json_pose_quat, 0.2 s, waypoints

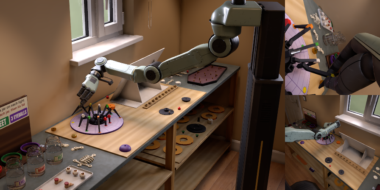R 792 -107 120, 52 30 -80, -18 95 24, 0, tips 20 44 148, 22 66 150, 8 55 76, -13 51 67. Base. Camera 281 1857 979, 9 -92 -37, -100 -10 1
{"arm": {"position": [0.792, -0.107, 0.120], "rotation": [0.284, -0.051, 0.947, 0.144], "gripper": 0.000, "thumb": [0.020, 0.044, 0.148], "index": [0.022, 0.066, 0.150], "middle": [0.008, 0.055, 0.076], "ring": [-0.013, 0.051, 0.067]}, "base": [0.000, 0.000, 0.000]}

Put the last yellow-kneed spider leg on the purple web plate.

{"arm": {"position": [0.793, -0.108, 0.112], "rotation": [0.285, -0.051, 0.946, 0.144], "thumb": [0.022, 0.053, 0.145], "index": [0.024, 0.055, 0.147], "ring": [-0.013, 0.051, 0.068]}}
